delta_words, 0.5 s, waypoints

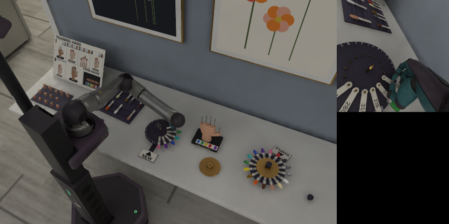R -37 1453 1065, 3 100 1, -23 0 97, 1, tips 18 35 106, 18 57 109, 7 45 62, -10 43 56, -22 42 51. Base. Camera 1501, -3 78 63, 100 4 0

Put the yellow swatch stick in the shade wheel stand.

R down 10 tipnear 1 tipleft 2 close 1t501506497i501495498m500500500r500500500l500500500
